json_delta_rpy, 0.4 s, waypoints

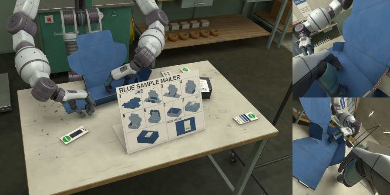R 815 -173 30, 15 30 -94, -17 95 27, 8, tips 21 44 153, 30 72 154, 6 72 154. L 648 42 24, -18 -3 -98, -1 100 -3, 61, tips 22 -18 153, 30 -94 154, 6 -106 154. Base. Camera 1907 -371 1019, -71 33 -62, 37 93 8

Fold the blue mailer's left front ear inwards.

{"right": {"position": {"x": -83.0, "y": 14.6, "z": 0.1}, "rotation": {"roll": 7.2, "pitch": 1.0, "yaw": -0.2}, "grip": 0.07, "thumb": {"thumb_x": -0.1, "thumb_y": 0.2, "thumb_z": -0.2}, "index": {"index_x": -0.2, "index_y": 0.0, "index_z": -0.2}, "middle": {"middle_x": 0.0, "middle_y": 0.2, "middle_z": 0.1}}, "left": {"position": {"x": -5.0, "y": 1.5, "z": -20.2}, "rotation": {"roll": -0.6, "pitch": 1.5, "yaw": 0.2}, "grip": 0.42, "thumb": {"thumb_x": 0.0, "thumb_y": -0.4, "thumb_z": -0.2}, "index": {"index_x": 0.0, "index_y": -4.6, "index_z": 0.0}, "middle": {"middle_x": 0.1, "middle_y": 6.7, "middle_z": 0.1}}, "base": {"forward": 0.0, "left": -0.1, "turn_left": 0.0}}
